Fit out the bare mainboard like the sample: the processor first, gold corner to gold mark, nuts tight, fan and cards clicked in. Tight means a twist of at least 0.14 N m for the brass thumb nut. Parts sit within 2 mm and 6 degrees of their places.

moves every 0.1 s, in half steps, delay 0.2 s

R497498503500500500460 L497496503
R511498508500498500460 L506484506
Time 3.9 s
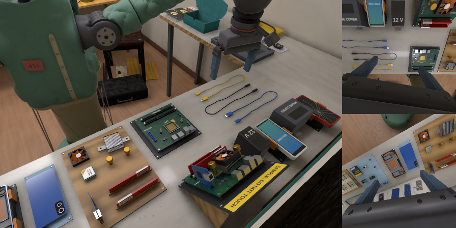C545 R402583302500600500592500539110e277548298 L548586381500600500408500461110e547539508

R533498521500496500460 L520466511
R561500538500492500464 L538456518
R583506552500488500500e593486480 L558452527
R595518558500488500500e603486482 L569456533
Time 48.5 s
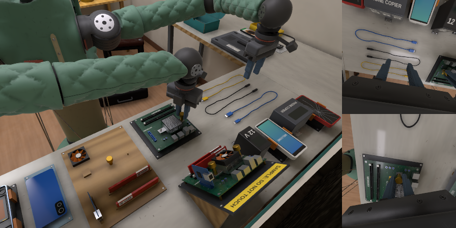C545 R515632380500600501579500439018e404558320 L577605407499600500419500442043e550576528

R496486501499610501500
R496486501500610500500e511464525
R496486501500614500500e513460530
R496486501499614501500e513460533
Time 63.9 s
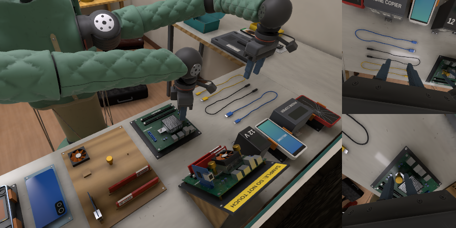C545 R515632380500600500514500401027e404553322 L577605407499600500419500442043e550576528

R499496501501388499500
R497498500500390500500e511538497
R496498501500390500500
R497498503500392500500
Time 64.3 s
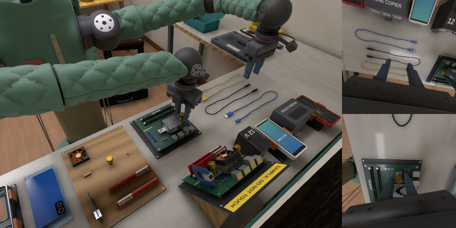C545 R515632380500600500584500445027e404561319 L577605407499600500419500442043e550576528

R499496501500394500500
R499496501500394500500
R496498501500396500500
R496498501500394500500
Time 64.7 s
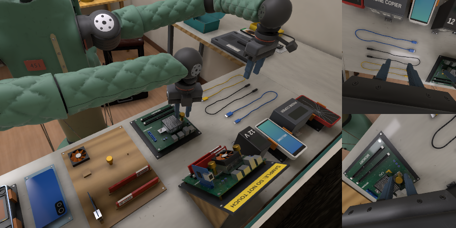C545 R515632380500600500597500525027e404567317 L577605407499600500419500442043e550576528

R497496500500392500500e510522504
R499496501500392500500
R497498503500394500500
R497498503500408500483
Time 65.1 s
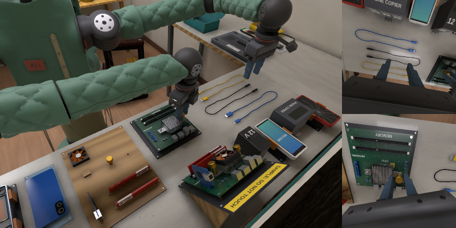C545 R515632380499600500549500587027e405571316 L577605407499600500419500442043e550576528

R497496500500448500500
hold
hold
R499496501500514500500
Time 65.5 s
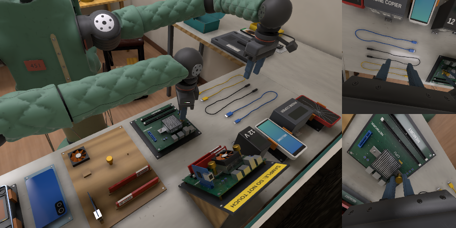C545 R515632380499600500488500599018e405575316 L577605407499600500419500442043e550576528

R499496501500554500500
R499496501499590499500
R499496501499606499500
R499496501500608500500
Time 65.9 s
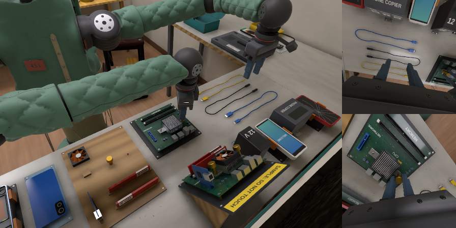C545 R515632380499600500505500600018e405574316 L577605407499600500419500442043e550576528

R497496500500608500500e507482510
R497494500499606499500
R497494500499604499500
R497492500500606500500
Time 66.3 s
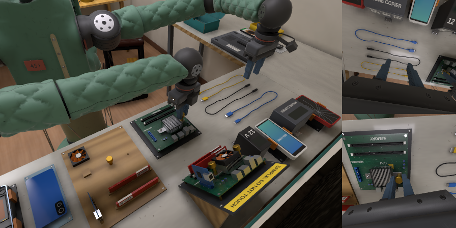C545 R515632380500600501576500565018e405570317 L577605407499600500419500442043e550576528

R497492500500608500500
R497490500500608500500
R497490500500610500500
R497488500500612500500
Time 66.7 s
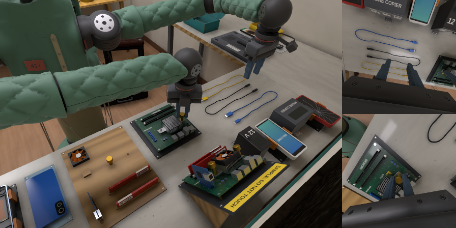C545 R515632380500600501599500490018e404565318 L577605407499600500419500442043e550576528

R497488500499610501500e511468520
R497486500499610501500e511464523
R497486500500612500500e511464523
R497486500500612500500e511466523
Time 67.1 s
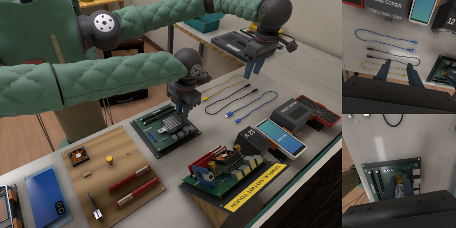C545 R515632380500600500550500413018e404556320 L577605407499600500419500442043e550576528

R496486501500610500500e511468523
R496486501499614501500
R496486501499612501500
R496486501500612500500
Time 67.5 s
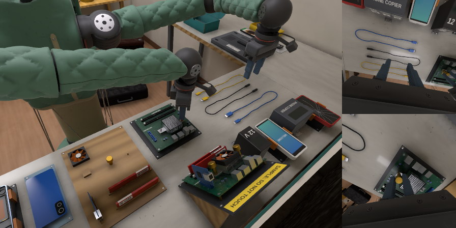C545 R515632380500600500478501402018e404549323 L577605407499600500419500442043e550576528

R496486501500612500500
R496486501500616500500
R496486501499618501500
R497486500499618501500
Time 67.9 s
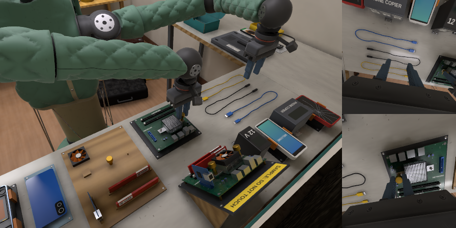C545 R515632380500600500413500451018e404540328 L577605407499600500419500442043e549576528

R497488500500616500500
R497490500500578500500
hold
R496490499500506500500
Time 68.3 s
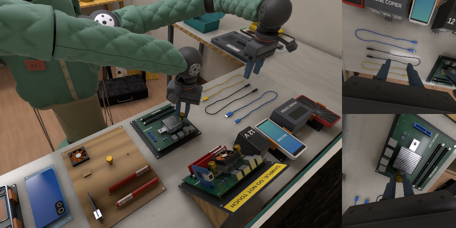C545 R515631380500600500407500535018e404529336 L577605407499600500419500442043e550576528

hold
R496492499500502500510
R497492500499502501509
hold
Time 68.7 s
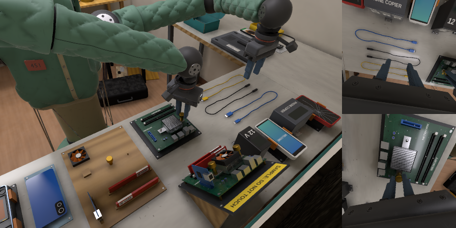C545 R515631380500600500412500548018e404527337 L577605407499600500419500442043e550576528

R496496501
hold
hold
hold
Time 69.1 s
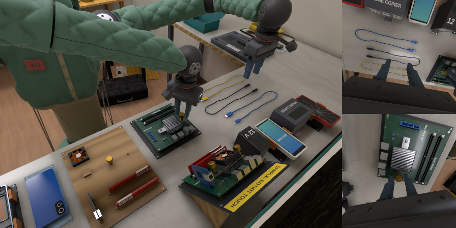C545 R514630380499600500413500549027e405526338 L577605407500600500419500442043e550576528

hold
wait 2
R497468500
R493446496500494500500
R465456476500460500500
